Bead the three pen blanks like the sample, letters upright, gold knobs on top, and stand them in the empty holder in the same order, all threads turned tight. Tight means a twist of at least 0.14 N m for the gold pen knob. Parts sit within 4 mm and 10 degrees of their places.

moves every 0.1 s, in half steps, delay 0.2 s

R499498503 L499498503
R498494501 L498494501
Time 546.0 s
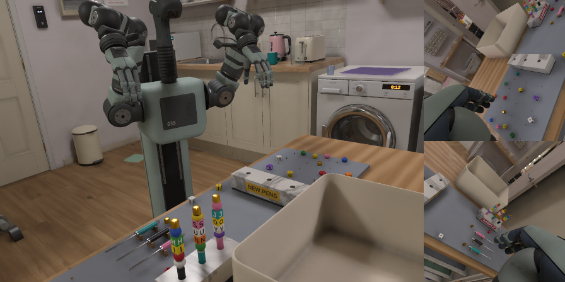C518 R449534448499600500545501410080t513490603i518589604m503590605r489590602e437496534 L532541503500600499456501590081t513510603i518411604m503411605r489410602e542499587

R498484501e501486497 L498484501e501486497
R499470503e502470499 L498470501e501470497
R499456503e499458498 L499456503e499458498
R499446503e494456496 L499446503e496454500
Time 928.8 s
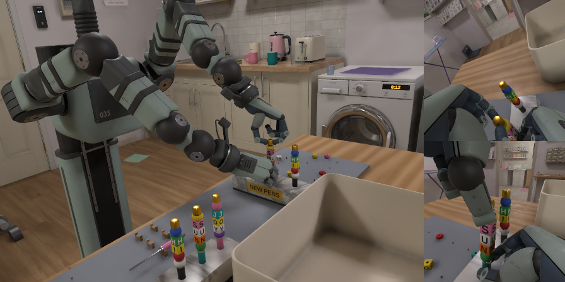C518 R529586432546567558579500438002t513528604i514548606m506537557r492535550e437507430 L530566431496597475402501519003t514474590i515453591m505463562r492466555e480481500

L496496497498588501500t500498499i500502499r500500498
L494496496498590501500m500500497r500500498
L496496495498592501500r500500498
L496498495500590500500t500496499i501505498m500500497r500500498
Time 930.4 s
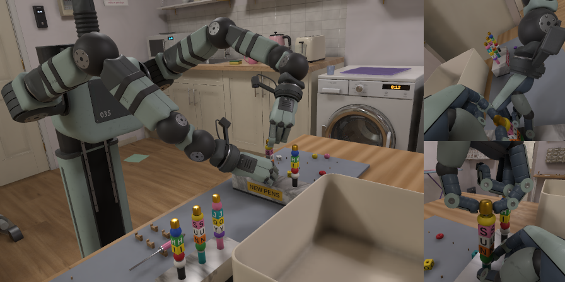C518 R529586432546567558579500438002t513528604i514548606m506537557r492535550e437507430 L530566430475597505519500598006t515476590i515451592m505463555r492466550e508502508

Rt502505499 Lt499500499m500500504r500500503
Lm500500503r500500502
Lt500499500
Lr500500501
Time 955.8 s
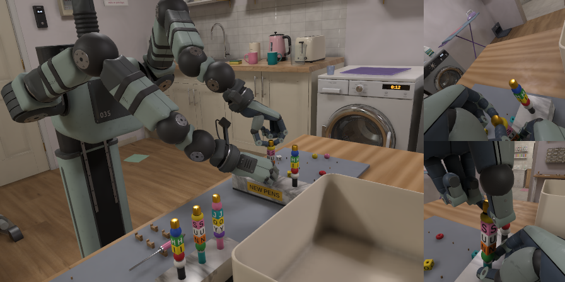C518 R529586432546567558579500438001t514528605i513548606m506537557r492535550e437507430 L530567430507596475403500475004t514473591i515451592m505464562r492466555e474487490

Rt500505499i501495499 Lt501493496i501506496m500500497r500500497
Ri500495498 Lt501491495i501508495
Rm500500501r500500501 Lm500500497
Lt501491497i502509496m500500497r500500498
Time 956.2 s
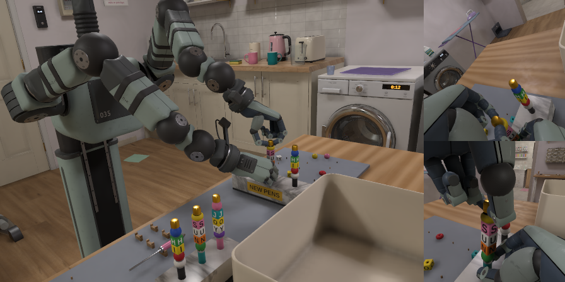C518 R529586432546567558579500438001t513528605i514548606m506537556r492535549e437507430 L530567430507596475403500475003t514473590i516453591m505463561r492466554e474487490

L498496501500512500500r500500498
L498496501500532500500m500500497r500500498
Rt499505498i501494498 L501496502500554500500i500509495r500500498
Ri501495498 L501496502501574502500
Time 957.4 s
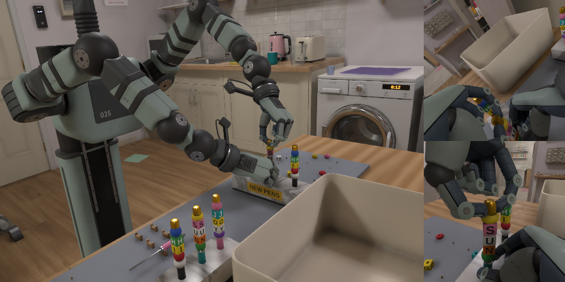C518 R529586432546567558579500438001t513528604i514548605m506537557r492535550e437507430 L530567430478597486447500585001t514472590i522454592m505462553r492465548e496484512

L494498496498580501500
L495498498498566501500
L494500501500544500500t501495498i501506497
L495500503500520500500t498499500i504501500r500501501
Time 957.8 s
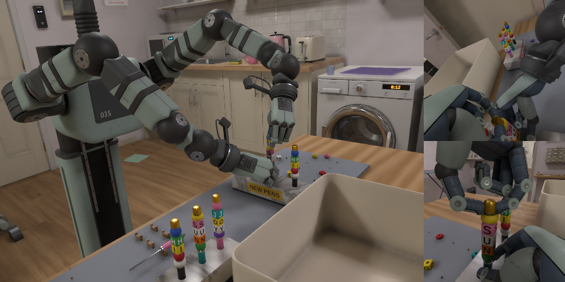C518 R529586432546567558579500438001t513528604i514548605m506537557r492535550e437507430 L530566430474597501505500600002t515473590i516453592m505462553r492464547e505496510

Lt498500500i505500500
Li503500500
Lt499500499i501499499
L497498499t499501499i500498499
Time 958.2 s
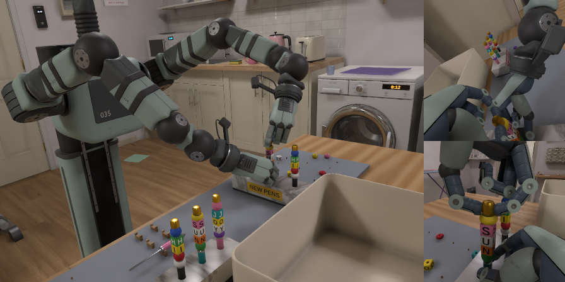C518 R529586432546567558579500438001t513528604i514548605m506537557r492535550e437507430 L529567430475597505520500598004t514474591i520453592m505462553r492465548e508503508

Lt500505500i498492499m500501504r500501503
Lt500510500i495488499m500502506r500501505
Lt500508501i495489500m500501506
Lt500504500i497494500m500500505r500500504
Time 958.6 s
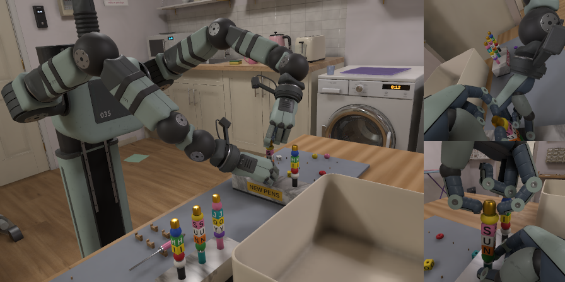C518 R529586432546567558579500438001t513528604i514548605m506537557r492535550e437507430 L529567430475597505519500598009t514477590i520448591m505463554r492466549e508503508

Lt500499500i498499500m500499504r500500503
Li498500500
hold
Lm500500501
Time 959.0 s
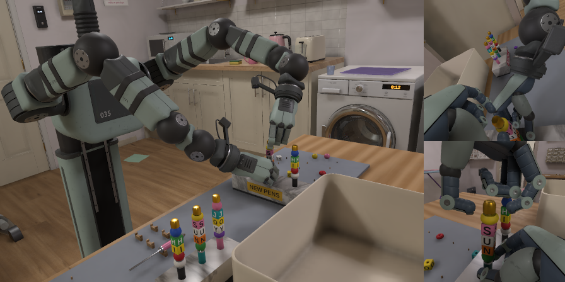C518 R529586432546567558579500438001t513528604i514548605m506537557r492535550e437507430 L529567430475597505519500598018t514482590i515440591m505463561r492466555e508503508

L496496502500488500500
L496494502500466500500
L496492502500438500500
L497494504502412499500
L498496505501396497500
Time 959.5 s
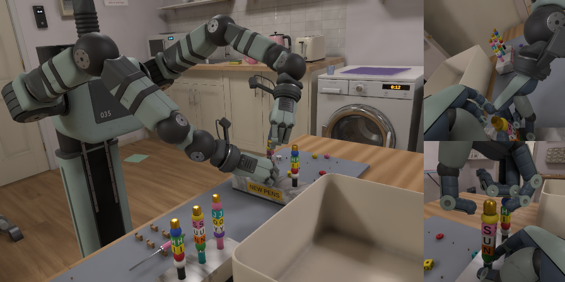C518 R529587432546567558579500438001t513528604i514548605m506537557r492535550e437507430 L529566430474597502508500600017t514481590i514440591m505463562r492466555e507499510

L498498505501392497500
L497498504501390497500
L497500504501390497500
L496498502501392497500
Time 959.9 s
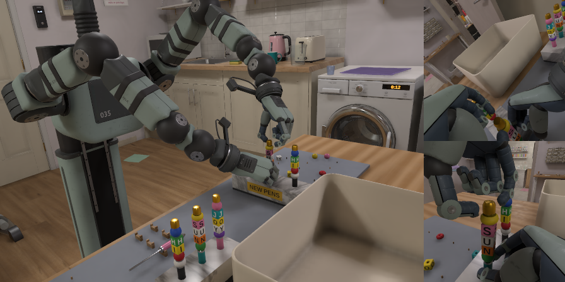C518 R529586432546567558579500438001t513528604i514548605m506537557r492535550e437507430 L530566430479596485441500581017t514481590i514440591m505463562r492466555e495483512

L496500500501390497500
L493502499499402498500t500497500i500503500
L491504500499424498500t500498500i500502500
Rt501506499 L494504501500450500500t500499500i500501500
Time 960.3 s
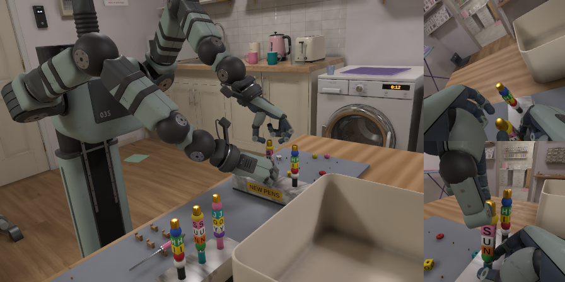C518 R529586432546567558579500438001t513528604i514548605m506537557r492535550e437507430 L531566431497597475401500513017t514481590i514440591m505463562r492466555e480481499

Rt501507498 Li500501500
Rt501508498i501493498m500500499r500500499 L498500501500494500500t501497499i501504499m500500499r500500499
Rt500509498i501492498m500500498r500500498 Lt501500500i500501500m499500500r500500501
Rt500505499i501495499 Lt500499500i500501500
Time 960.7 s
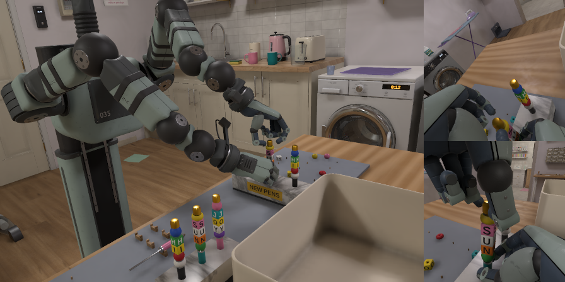C518 R529586432546567558579500438001t513528604i514548605m506537557r492535550e437507430 L530566430507596474403500475014t514479590i514442591m505463562r492466555e474486490

Rt500504499m499500500r500500499 L497500499i500500501m500500501r500500501
Rm500500501r500500501 Lt500496501i500504501
hold
Rm500500501 Lt500496500i500505500
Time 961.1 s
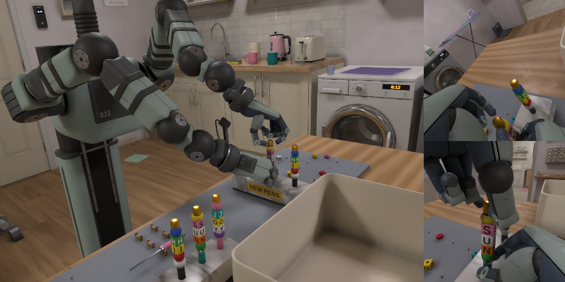C518 R529586432546567558579500438001t513529605i514548606m506537555r492535549e437507430 L530567430507596475403500474012t514478590i514444591m505463562r492466556e474487490

L498498501500512500500t500497500i501506500
L498498501500532500500i501506500
L500498500500554500500t500498500i501505500
L501496502501574502500t500501499i500502499
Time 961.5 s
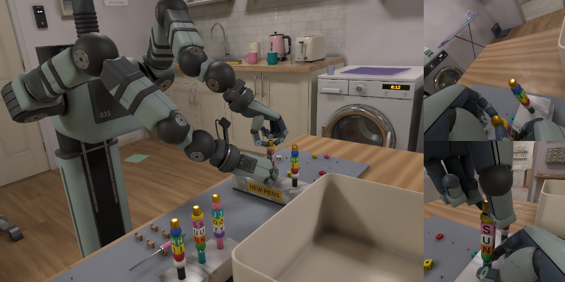C518 R529586431546567558579500438002t514528605i514548606m505537556r492535550e437507430 L530567430506597475403500478006t514474591i515449592m505463563r492466556e474486490

L500498500501586502500t501496497i501505496m500500498r500500498
L499498498498588501500t501492496i501507495m500500497
Rr500499501 L499498498498588501500t501491495i502508495r500500497
L499496498498590501500t501491496i502509496m500500497
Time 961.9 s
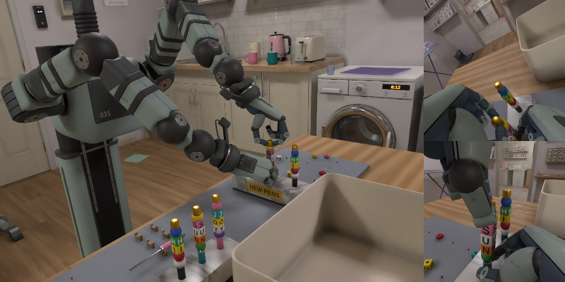C518 R529586432546567558579500438002t514528605i514548606m505537557r492535550e437507430 L530567430493597476404500527004t515474591i515452592m505463562r492466555e482481501

L499496498498590501500m500500497r500500498
L498496496498590501500t500491497r500500498
L496498497498590501500i500509495m500500497r500500498
L494498496500588500500
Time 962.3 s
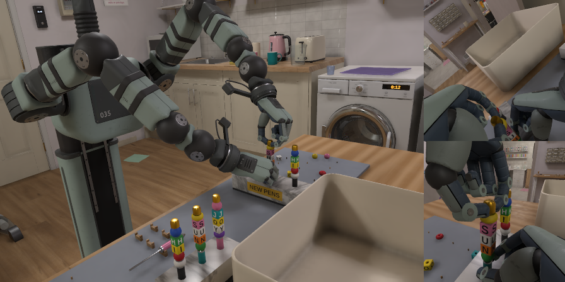C518 R529586432546567558579500438001t514528605i514548606m505537557r492534551e437507430 L530567430479597485440500580002t515473590i517453592m505463558r492466553e495484511

L495498498500582500500m500500497r500500498
L495500498498566501500
L496500500498544501500t501496498i500505497m500500499r500500499
L494500501500520500500t501500500i500501500m500500501r500500501
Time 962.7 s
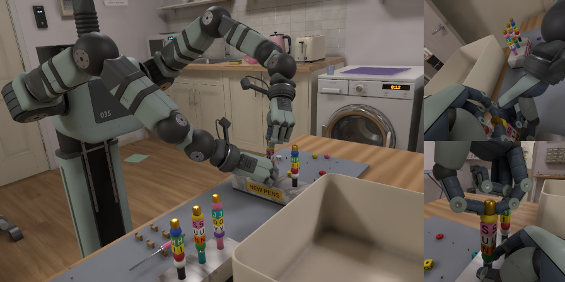C518 R529586432546567558579500438001t514528605i514548606m505537557r492534551e437507430 L530567430474597500499500600002t515472590i518453592m505463555r492466550e505496510

Lt500501500i500499500
hold
Lt500501500i500498500m500500501
hold
